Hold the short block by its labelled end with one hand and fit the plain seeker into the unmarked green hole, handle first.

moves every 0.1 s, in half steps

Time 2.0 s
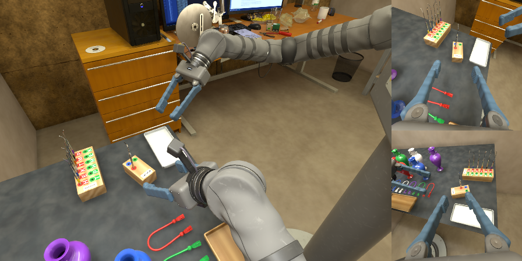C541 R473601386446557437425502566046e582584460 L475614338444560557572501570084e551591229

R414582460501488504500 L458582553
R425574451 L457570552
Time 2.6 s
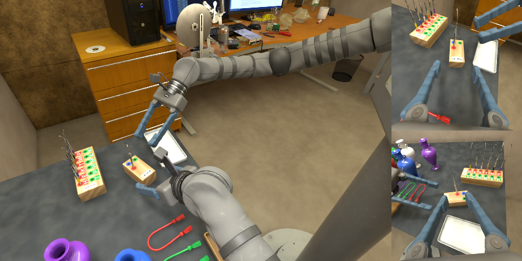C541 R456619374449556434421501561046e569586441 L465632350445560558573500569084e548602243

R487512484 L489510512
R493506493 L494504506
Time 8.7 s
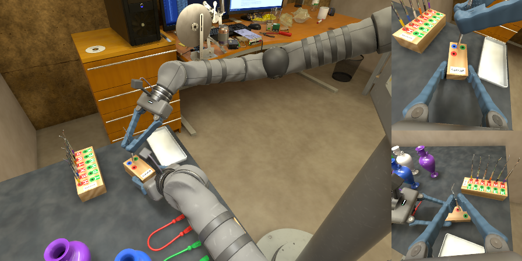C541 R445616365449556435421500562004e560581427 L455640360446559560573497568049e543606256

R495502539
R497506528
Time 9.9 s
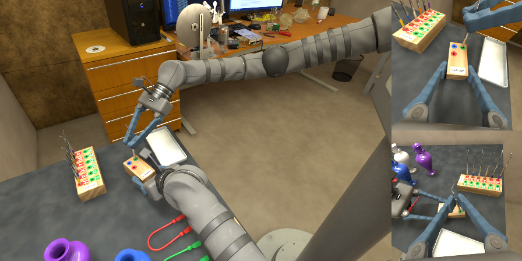C541 R445618369449556435421500562004e560580428 L455640360446559560573497568049e543606256

R504506502
R501508502
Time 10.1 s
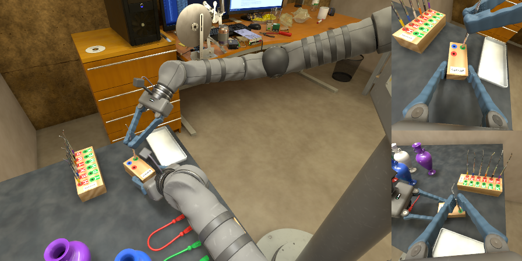C541 R445618370449556435421500562004e561581429 L455640360446559560573497568049e543606256

R500512500
R497512499
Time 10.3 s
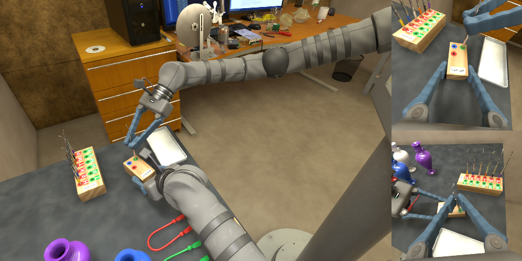C541 R445619370449556435421500562004e561581428 L455640360446559560573497568049e543606256

R499512498
R499512498
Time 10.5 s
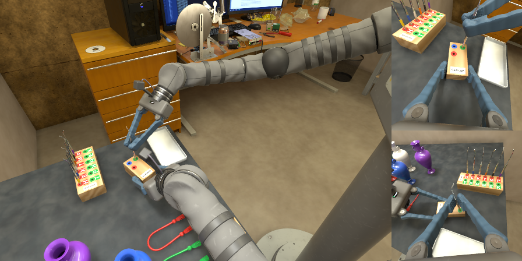C541 R445620370449556435421500562004e561581428 L455640360446559560573497568049e543606256

R500512500
R500514500
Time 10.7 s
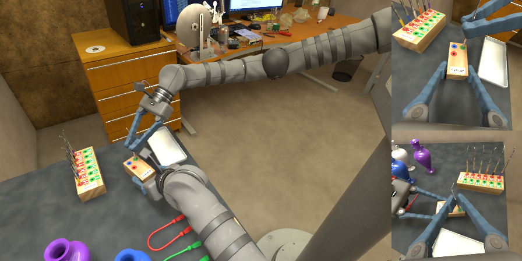C541 R445621370449556435421500562004e561582427 L455640360446559560573497568049e543606256

R500512500
R500512500
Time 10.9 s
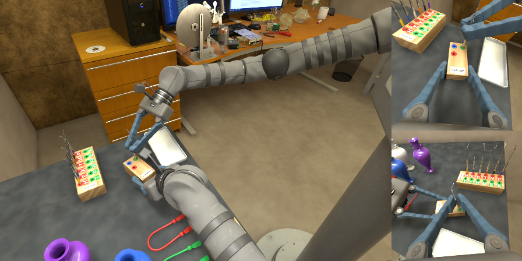C541 R445623370449556435421500562004e561582427 L455640360446559560573497568049e543606256

R500512500
R500514500
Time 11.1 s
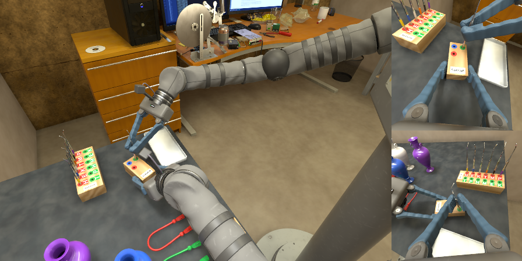C541 R445623370449556435421500562004e561582427 L455640360446559560573497568049e543606256

R500514500
R500496500 L500500500500500500500
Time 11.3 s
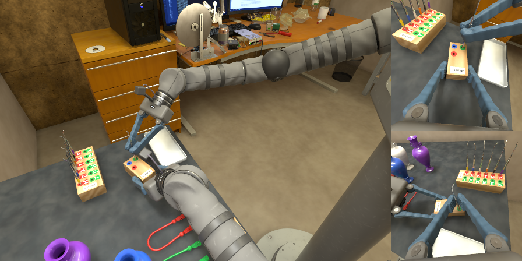C541 R445625370449555435421500562004e561582426 L455640360446559560573497568049e543606256

hold
hold
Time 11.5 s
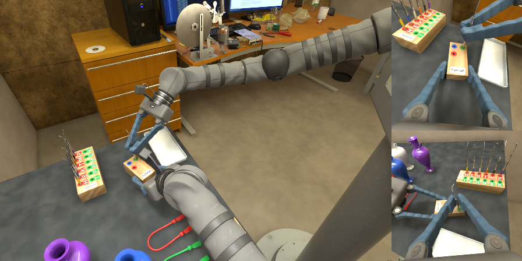C541 R445624370449556435421500562004e561582427 L455640360446559560573497568049e543606256

hold
R500500500
hold
R500502500
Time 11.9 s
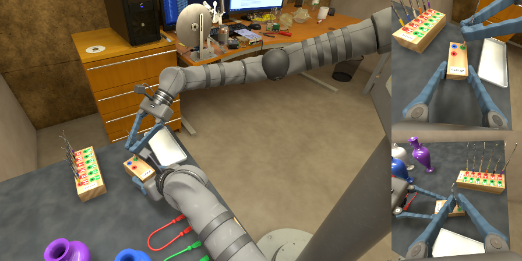C541 R445623370449556435421500562004e561582427 L455640360446559560573497568049e543606256

R500506500
R500510500
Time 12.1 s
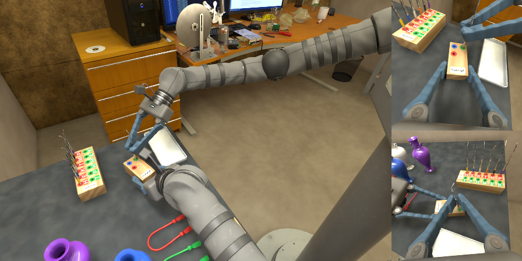C541 R445624370449556434421500562004e561582427 L455640360446559560573497568049e543606256

R500512500
R500514500
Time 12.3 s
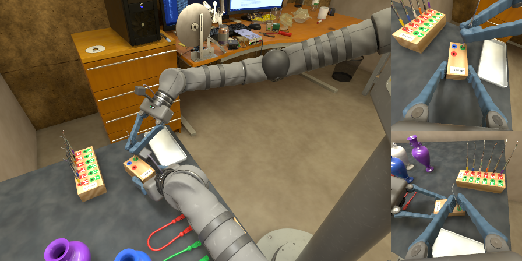C541 R445625370449555435421500562004e561582426 L455640360446559560573497568049e543606256

R502514499
R502512499
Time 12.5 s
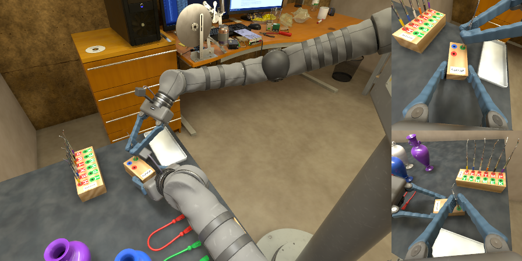C541 R445626370449555435421500562004e561583426 L455640360446559560573497568049e543606256

hold
hold
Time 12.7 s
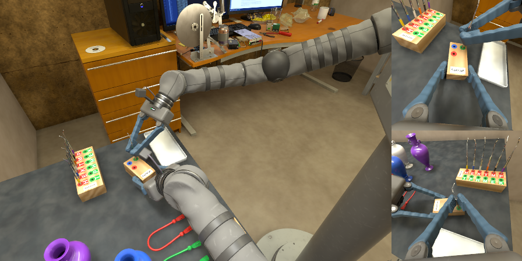C541 R445627370449555435421500562004e561583426 L455640360447559560573497568049e543606256

hold
R500502500500500500540 L498500501500500500535
hold
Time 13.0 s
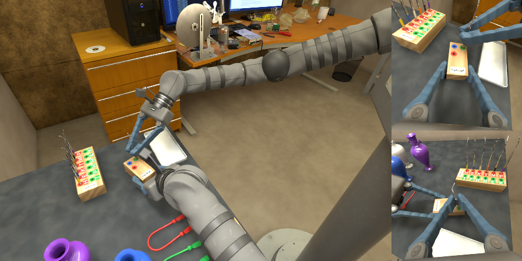C541 R445627370449555435421500562004e561583426 L455640360447559560573497568049e543606256

hold
hold
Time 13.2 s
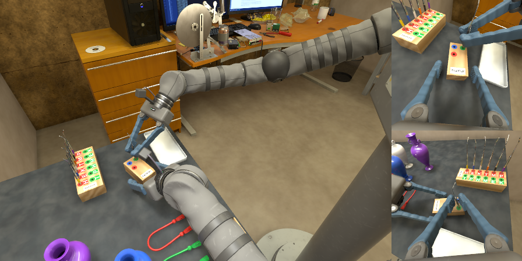C541 R445627370449556435421500562022e561583425 L455640360447559560573497568084e543606256

hold
hold
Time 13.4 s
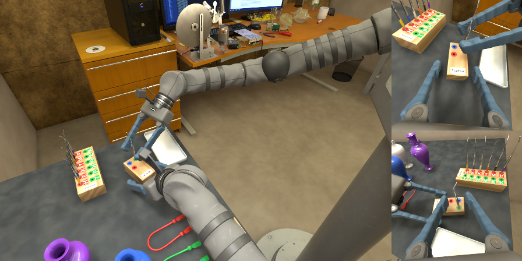C541 R445627370449556435421500562046e561583425 L455640360447559560573497568084e543606257

R500498500 L502500499
R507492507 L507494493
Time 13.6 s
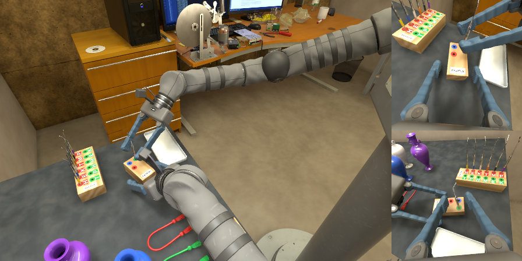C541 R445627370449555434421500562046e561583425 L455640360447559560573497568084e543606257

R515484519 L515484483
R528470536 L528470470
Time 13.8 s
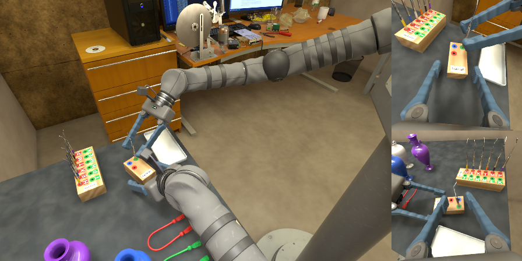C541 R447625372448556435422500562046e562584428 L457638358446559560573497568084e544606255

R540458550 L539458458
R552444566 L549446444
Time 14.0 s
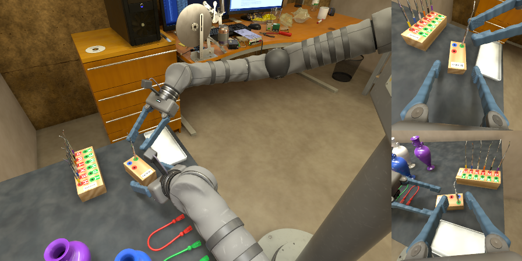C541 R450621376448556435422500562046e565585434 L460635354446559560573497568084e545605251

R558438574 L555438438
R557438573 L555440438
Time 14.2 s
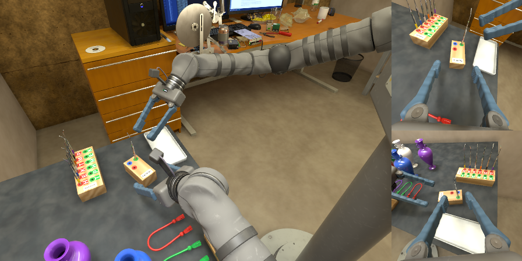C541 R454617381448556435422500562046e569585443 L464631350446559560573497568084e548602244

R550444563 L549446447
R539458549 L538460459
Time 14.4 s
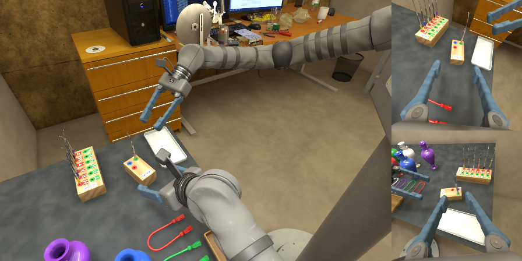C541 R460611388448556435422500562046e573584450 L469624344446559560573497568084e550598237

R527470535 L528470473
R515484519 L514484484
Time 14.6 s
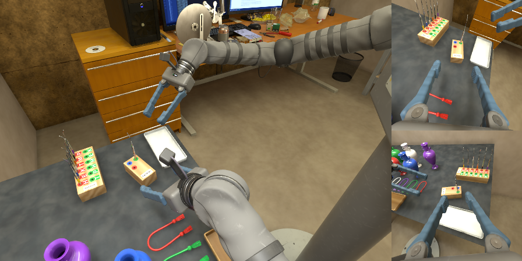C541 R462609391448556435422500562046e576583454 L471622342446559560573497568084e551596234

R507492507
hold
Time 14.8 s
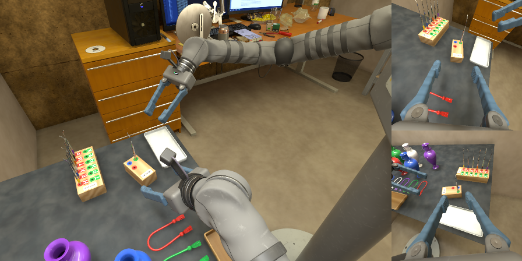C541 R463608392449556435421500562046e576583455 L472622341446559560573497568084e551595233

L500500500
hold
